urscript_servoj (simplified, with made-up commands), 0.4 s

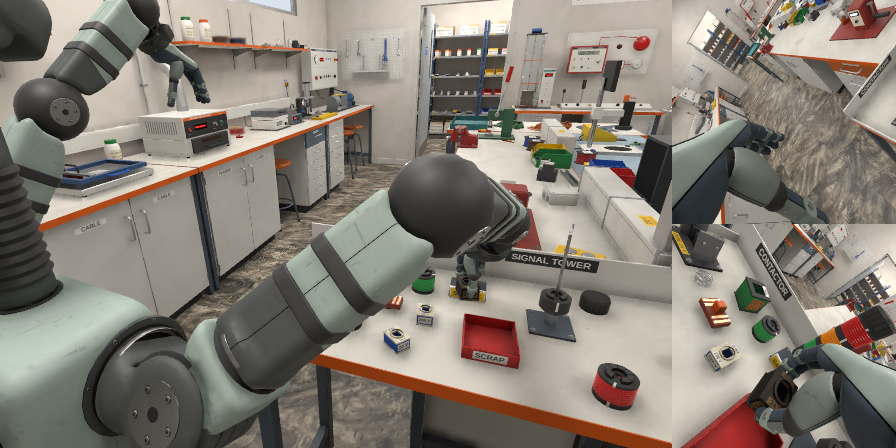R joints 151 41 -2 84 4 -34 -57, 564 -411 121, 1 1 -100, 93 37 1, 39, tips 13 14 104, 20 66 105, 6 66 105, -8 36 47. L joints 152 -6 8 27 71 -85 -62, 525 199 463, 0 0 -100, -100 0 0, 81, tips 13 10 103, 18 -89 104, 3 -89 105, -11 -90 102. Torso joints 655. Base. Camera -110 -464 521, 83 41 -39, 43 -90 -3
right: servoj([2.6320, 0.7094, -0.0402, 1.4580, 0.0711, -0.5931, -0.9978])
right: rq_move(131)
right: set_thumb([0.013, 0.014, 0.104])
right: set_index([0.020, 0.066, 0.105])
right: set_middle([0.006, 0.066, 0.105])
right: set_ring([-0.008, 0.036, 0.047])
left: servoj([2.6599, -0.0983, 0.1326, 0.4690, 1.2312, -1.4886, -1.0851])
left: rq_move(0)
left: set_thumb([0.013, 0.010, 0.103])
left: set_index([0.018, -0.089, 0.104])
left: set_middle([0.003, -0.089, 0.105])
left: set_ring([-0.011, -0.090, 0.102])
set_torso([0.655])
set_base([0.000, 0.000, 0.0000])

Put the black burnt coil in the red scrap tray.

right: servoj([2.5222, 0.8048, -0.0847, 1.3117, -0.0197, -0.6784, -1.1085])
right: rq_move(178)
right: set_thumb([0.014, 0.027, 0.101])
right: set_index([0.020, 0.059, 0.104])
right: set_middle([0.005, 0.058, 0.103])
left: servoj([2.6597, -0.0966, 0.1330, 0.4692, 1.2321, -1.4877, -1.0870])
set_base([0.000, 0.000, -0.0001])
